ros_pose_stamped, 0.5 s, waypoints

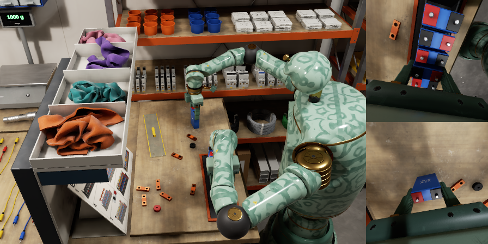R 564 -231 91, 0 0 -100, -51 86 0, 58. L 363 195 105, -3 -1 -100, -95 -30 3, 58. Base. Camera 266 1085 1077, 21 -77 -61, -97 -25 -2
right_pose: {position: {x: 0.5635, y: -0.2310, z: 0.0914}, orientation: {x: 0.263, y: -0.965, z: -0.001, w: 0.001}}
right_gripper: {position: 0.0578}
left_pose: {position: {x: 0.3635, y: 0.1951, z: 0.1054}, orientation: {x: 0.807, y: -0.590, z: -0.008, w: 0.010}}
left_gripper: {position: 0.0578}
base: {forward: 0.0000, left: 0.0000, turn_left: 0.000}

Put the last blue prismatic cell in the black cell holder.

right_pose: {position: {x: 0.5639, y: -0.2311, z: 0.0959}, orientation: {x: 0.264, y: -0.965, z: -0.001, w: 0.000}}
right_gripper: {position: 0.0468}
left_pose: {position: {x: 0.3619, y: 0.1946, z: 0.0970}, orientation: {x: 0.807, y: -0.591, z: -0.006, w: 0.005}}
left_gripper: {position: 0.0468}
base: {forward: 0.0001, left: 0.0002, turn_left: 0.000}
